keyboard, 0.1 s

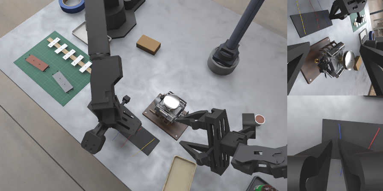R -74 632 221, 7 99 14, 85 1 -52, 7. L 92 509 150, -69 56 45, -21 -75 63, 66. Camera 660, -1 90 44, 100 1 0

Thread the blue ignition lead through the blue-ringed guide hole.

R> d2 f5 s1
